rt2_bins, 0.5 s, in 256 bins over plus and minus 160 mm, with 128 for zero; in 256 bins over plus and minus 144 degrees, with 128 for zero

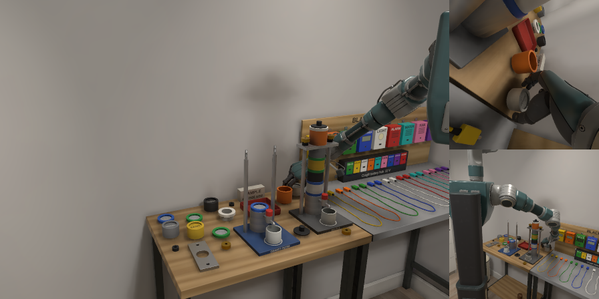R 546 -488 34, 40 -29 -87, 57 82 0, 66, tips 15 6 125, 23 87 125, 6 87 126, -10 40 66, -21 39 59. Base. Camera 93 777 595, 51 -81 -29, -85 -53 -1

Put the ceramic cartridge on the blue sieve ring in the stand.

0 128 128 128 128 128 128 115 128 133 128 128 121 128 128 121 128 128 128 128 128 128 128 128 128 128
